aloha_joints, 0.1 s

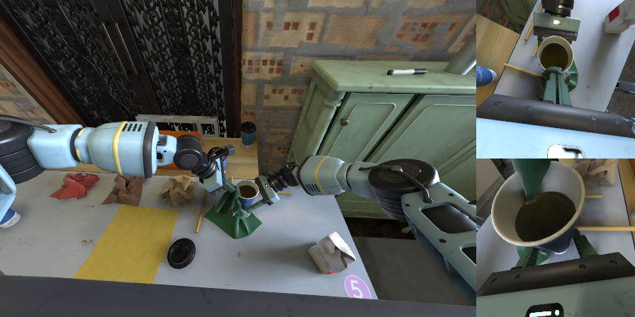R joints 97 16 -127 59 -2 52 60, 494 -10 53, -28 80 -53, 94 34 1, 62. L joints 113 34 -110 107 90 -42 -7, 473 46 174, 11 -49 -87, -98 -22 0, 2. Torso joints 459. Base. Head 3 45. Camera 162 4 628, 71 4 -71, 5 -100 0
[1.965, 0.600, -1.913, 1.868, 1.578, -0.739, -0.119, 0.02, 1.700, 0.273, -2.216, 1.033, -0.030, 0.916, 1.046, 0.57, 0.459, 0.000, 0.000, 0.000, 0.054, 0.786]

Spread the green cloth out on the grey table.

[1.965, 0.600, -1.913, 1.869, 1.577, -0.739, -0.118, 0.04, 1.700, 0.274, -2.215, 1.034, -0.029, 0.918, 1.046, 0.55, 0.460, 0.000, 0.000, 0.000, 0.054, 0.786]
